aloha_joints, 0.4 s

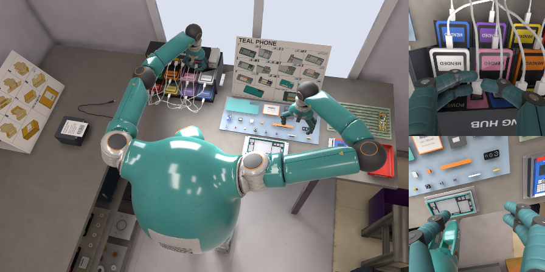R joints 83 102 -77 126 -78 79 -38, 328 -371 194, -1 0 -100, -19 -98 0, 85, tips 0 -51 146, 12 50 147, -12 50 147. L joints 90 24 -66 41 -101 93 121, 609 120 141, 0 7 -100, 5 100 7, 7, tips 0 14 128, 12 -7 130, -12 -13 131. Torso joints 486. Base. Camera -357 -239 1348, 44 18 -88, 21 -97 -9
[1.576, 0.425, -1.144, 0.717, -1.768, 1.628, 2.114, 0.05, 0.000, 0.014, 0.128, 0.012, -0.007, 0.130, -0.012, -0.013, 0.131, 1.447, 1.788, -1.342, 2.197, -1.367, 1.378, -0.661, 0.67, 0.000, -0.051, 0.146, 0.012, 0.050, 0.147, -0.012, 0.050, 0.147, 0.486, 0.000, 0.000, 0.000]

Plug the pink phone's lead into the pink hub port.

[1.584, 0.397, -1.141, 0.629, -1.779, 1.573, 2.059, 0.00, 0.000, 0.001, 0.121, 0.012, 0.004, 0.124, -0.012, -0.001, 0.125, 1.447, 1.775, -1.343, 2.183, -1.367, 1.382, -0.664, 0.67, 0.000, -0.051, 0.145, 0.012, 0.050, 0.147, -0.012, 0.050, 0.147, 0.486, 0.000, 0.000, 0.000]
